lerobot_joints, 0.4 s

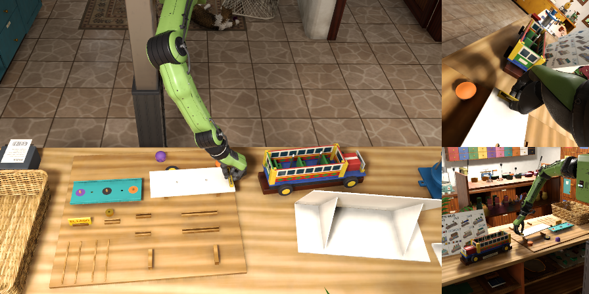R joints -60 74 78 13 72, 198 -561 88, -12 -1 -99, 99 4 -12, 9, tips 14 36 124, 24 58 125, 7 61 126, -10 43 57. Torso joints 920. Base. Camera 61 -1476 1172, 8 69 -72, 100 -6 4
{"j1.pos": -60.3, "j2.pos": 74.2, "j3.pos": 78.5, "j4.pos": 12.6, "j5.pos": 72.3, "grip.pos": 9, "thumb_x.pos": 14.4, "thumb_y.pos": 36.0, "thumb_z.pos": 124.3, "index_x.pos": 23.6, "index_y.pos": 58.3, "index_z.pos": 124.9, "middle_x.pos": 7.0, "middle_y.pos": 61.4, "middle_z.pos": 125.9, "ring_x.pos": -9.9, "ring_y.pos": 42.8, "ring_z.pos": 56.5, "t1.pos": 920.5, "forward.pos": 0.0, "left.pos": 0.0, "turn_left.pos": 0.0}

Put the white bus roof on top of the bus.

{"j1.pos": -60.5, "j2.pos": 74.4, "j3.pos": 78.8, "j4.pos": 12.1, "j5.pos": 72.4, "grip.pos": 0, "thumb_x.pos": 17.7, "thumb_y.pos": 59.8, "thumb_z.pos": 114.3, "index_x.pos": 22.2, "index_y.pos": 50.4, "index_z.pos": 121.9, "middle_x.pos": 6.0, "middle_y.pos": 48.3, "middle_z.pos": 119.6, "ring_x.pos": -9.9, "ring_y.pos": 42.9, "ring_z.pos": 56.4, "t1.pos": 938.8, "forward.pos": -0.1, "left.pos": 0.0, "turn_left.pos": 0.0}
